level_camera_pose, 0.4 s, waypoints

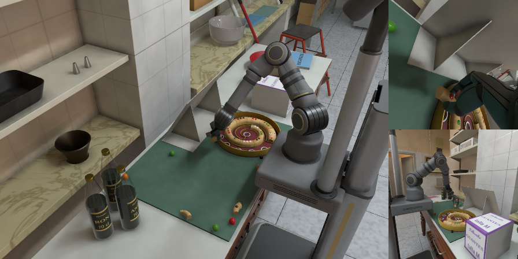R 103 963 1200, 18 98 7, -35 0 94, 8, tips 13 24 104, 13 52 105, 5 37 54. Base. Camera 1045, 0 61 79, 100 0 0
R526741550518598507465500594008t500500500i500500500m500500500 B500500500

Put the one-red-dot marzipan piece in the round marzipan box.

R546737570519598504477500597000t501513496i502489496m500501499
